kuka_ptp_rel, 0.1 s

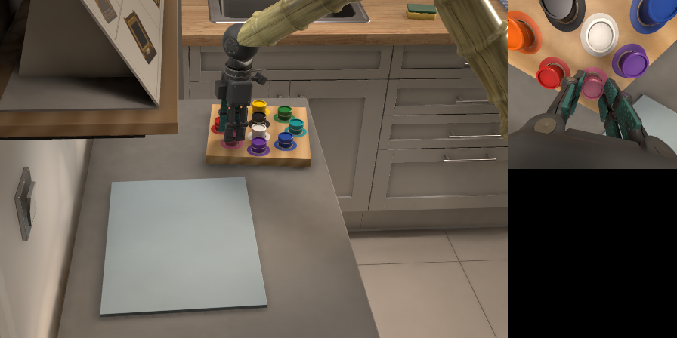R joints 150 19 -41 94 13 -49 -52, 623 -712 926, 8 0 -100, 0 100 0, 35. Torso joints 469. Camera 1083 715 1833, -28 -78 -56, -95 32 3

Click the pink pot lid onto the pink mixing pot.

PTP_REL {A1 -0.39, A2 0.31, A3 0.13, A4 -0.27, A5 -0.18, A6 -0.60, A7 0.13}
GRIP(0.3)
